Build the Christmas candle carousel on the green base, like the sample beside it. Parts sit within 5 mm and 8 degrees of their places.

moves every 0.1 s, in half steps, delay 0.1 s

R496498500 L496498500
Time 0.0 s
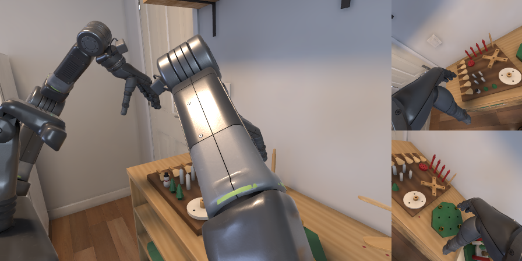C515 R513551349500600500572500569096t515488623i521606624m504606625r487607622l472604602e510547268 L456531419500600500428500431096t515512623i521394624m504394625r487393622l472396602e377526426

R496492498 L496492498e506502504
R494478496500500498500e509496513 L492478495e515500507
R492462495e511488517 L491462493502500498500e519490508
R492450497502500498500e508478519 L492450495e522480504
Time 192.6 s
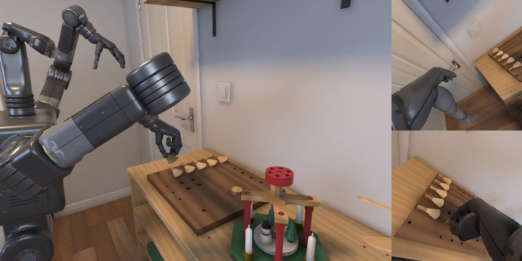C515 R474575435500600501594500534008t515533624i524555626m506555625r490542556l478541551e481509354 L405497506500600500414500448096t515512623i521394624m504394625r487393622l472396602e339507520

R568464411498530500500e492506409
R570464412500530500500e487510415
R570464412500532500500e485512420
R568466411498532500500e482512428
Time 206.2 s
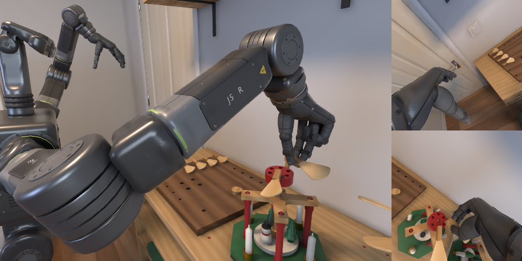C515 R547547350500600500586500552008t515534624i523558625m507556626r490542556l478542551e468532300 L405497506500600500414500448096t515512623i521394624m504394625r487393622l472396602e339507520

hold
R498498502
hold
hold
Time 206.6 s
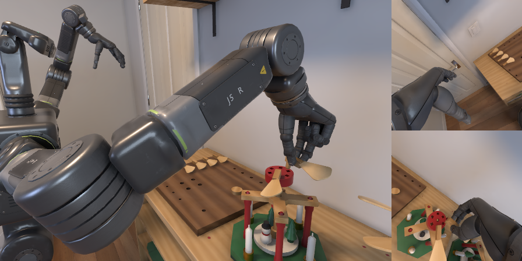C515 R547547351500600499586501552008t515534624i524558625m507556626r490543556l478542551e468532300 L405497506500600500414500448096t515512623i521394624m504394625r487393622l472396602e339507520

R498498504
hold
hold
hold
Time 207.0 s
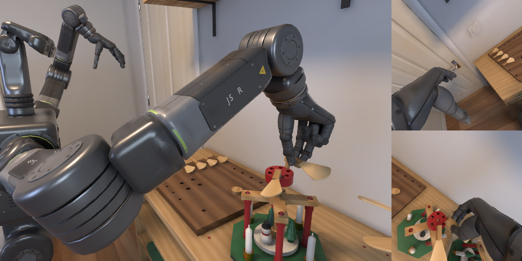C515 R546547351500600499586501552008t515534624i524558625m507556626r490543556l478542551e468532300 L405497506500600500414500448096t515512623i521394624m504394625r487393622l472396602e339507520

R498500502498498498500
R498502504496494496500
R500504504496492496500
R500504504496492496500
R500504502496492496500
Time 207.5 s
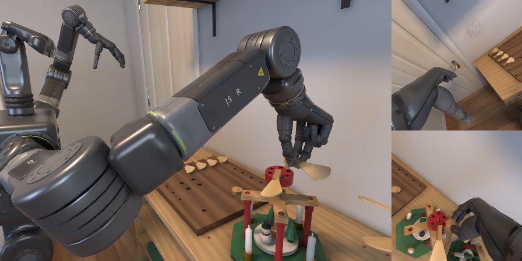C515 R546547351502600498584500555008t515534624i524558625m507556626r490543556l478542551e468532300 L405497506500600500414500448096t515512623i521394624m504394625r487393622l472396602e339507520

R498504502496492496500
R498508502496494498500
R498512502498496498500
R500516500
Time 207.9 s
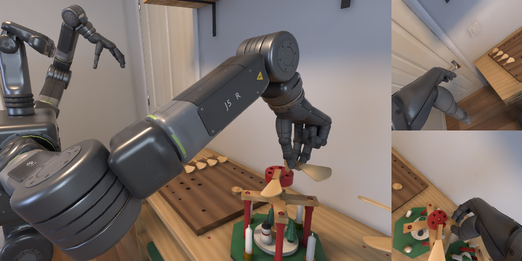C515 R547549351505600495581499559008t515534624i524558625m507556626r490543556l478542551e467534299 L405497506500600500414500448096t515512623i521394624m504394625r487393622l472396602e339507520

R500516500
hold
R498502502
hold
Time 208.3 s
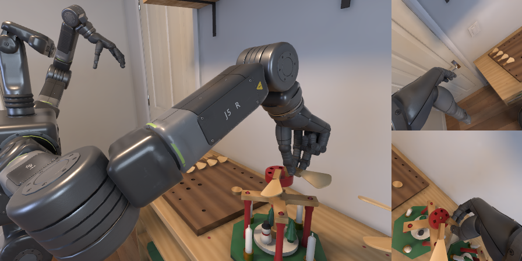C515 R547552351505600495580499560008t515534624i524558625m507556626r490543556l478542551e467535299 L405497506500600500414500448096t515512623i521394624m504394625r487393622l472396602e339507520

hold
R498498502500504500500
R498500500500510500500
R496504500500518500500
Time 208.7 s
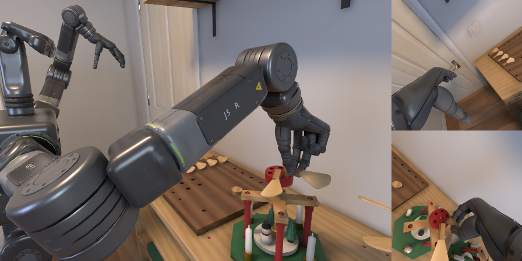C515 R546552351505600495582499557008t515534624i524558625m507556626r490543556l478542551e467535298 L405497506500600500414500448096t515512623i521394624m504394625r487393622l472396602e339507520

R494508498500526500500t501512496m499492496
R490506497500532500500
R488502497500536500500
R488500499498540500500e498494500
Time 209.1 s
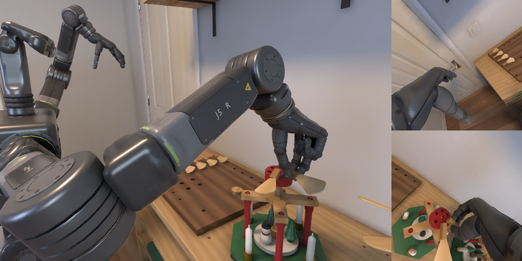C515 R545553351504600494591499541008t515534624i524558625m507556626r490543556l478542551e466536297 L405497506500600500414500448096t515512623i521394624m504394625r487393622l472396602e339507520

R488500499498540500500e496488500
R488498501500540500500
R488498501500540500500
R488498501500540500500
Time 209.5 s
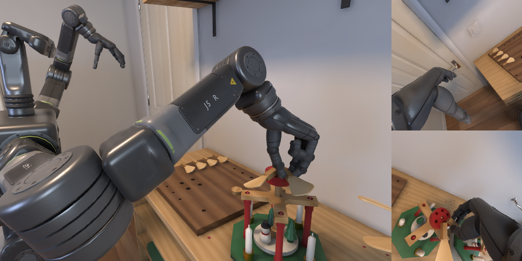C515 R543554350502600493599499513008t515534624i524558625m507556626r490543556l478542551e466534297 L405497506500600500414500448096t515512623i521394624m504394625r487393622l472396602e339507520

R488498501500538500500
R488498503500538500500
R490498503500540500500
R490498505500540502500
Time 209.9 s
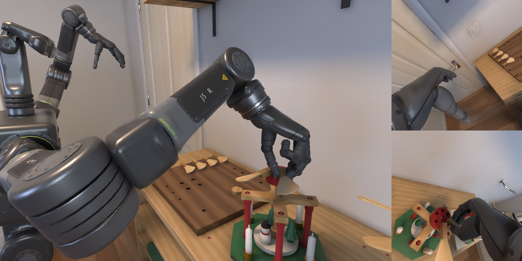C515 R540554350501600493598498482008t515534624i524558625m507556626r490543556l478542551e468532300 L405497506500600500414500448096t515512623i521394624m504394625r487393622l472396602e339507520

R488498505498538502500
R490498505498534500500
R492498505500530500500
R494498503500522500500
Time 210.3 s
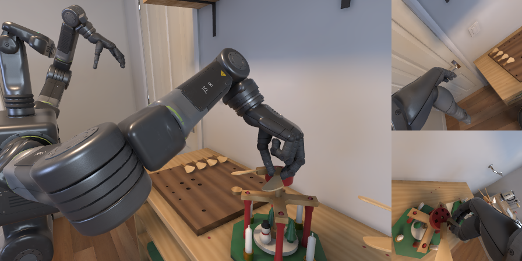C515 R538554351499600493592498460008t515534624i524558625m507556626r490543556l478542551e470529304 L405497506500600500414500448096t515512623i521394624m504394625r487393622l472396602e339507520

R496498502500514500500
hold
hold
R498502500t500509498i500498500m499494498
